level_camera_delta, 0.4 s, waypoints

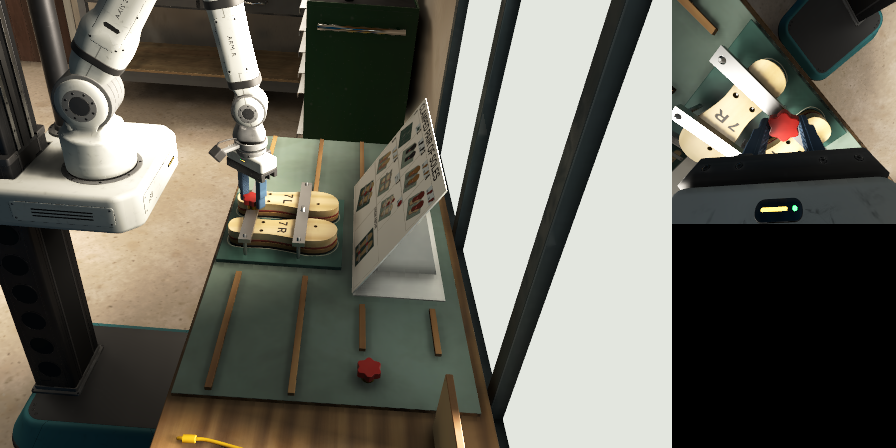R -146 718 1110, 0 100 0, -77 0 64, 41. Base. Camera 811, 3 57 82, 100 -6 0

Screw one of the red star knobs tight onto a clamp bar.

R500499499500541501488
